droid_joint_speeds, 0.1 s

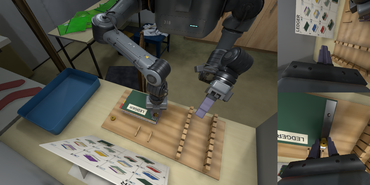R joints 90 5 -107 85 -72 1 150, 457 15 68, 0 0 -100, -36 93 0, 26. L joints 11 -6 -6 136 35 -100 57, 505 195 260, 72 -25 -65, -67 0 -74, 0. Torso joints 409. Base. Camera 817 141 704, -55 -33 -77, -43 90 -7

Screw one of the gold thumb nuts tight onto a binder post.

[0.16, -0.05, -0.21, 0.03, 0.19, 0.17, -1.83, 0.57, 0.02, 0.01, 0.00, 0.00, 0.00, -0.02, 0.01, 1.00, -0.005, 0.000, 0.000, 0.00]
